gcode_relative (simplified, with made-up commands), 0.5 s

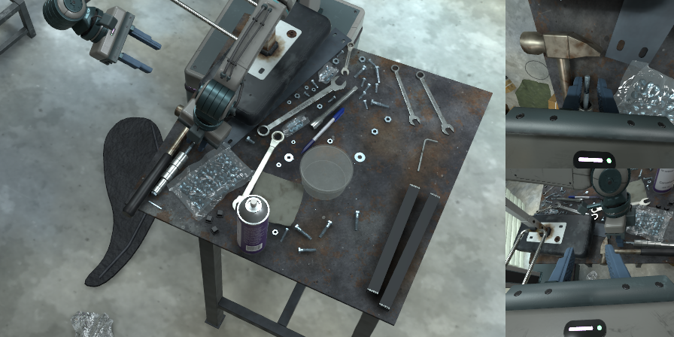R 695 -11 231, -24 74 -62, 97 13 -23, 45. L 735 114 21, 6 -23 -97, 14 96 -22, 22. Camera 1512 605 1671, -42 -19 -89, -44 90 2

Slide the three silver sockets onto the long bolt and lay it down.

T2 G91 G1 X17.5 Y40.3 Z57.2 A-8.1 B-2.6 C3.2 S62.4
